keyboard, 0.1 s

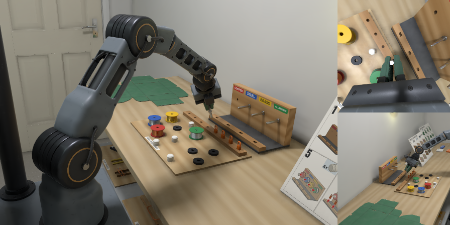R 155 397 1097, 22 83 52, 95 -30 8, 8. Base. Camera 1314, 1 37 93, 100 -2 0

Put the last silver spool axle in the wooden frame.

> d2 f1 w3 k2 q3 l2 x8
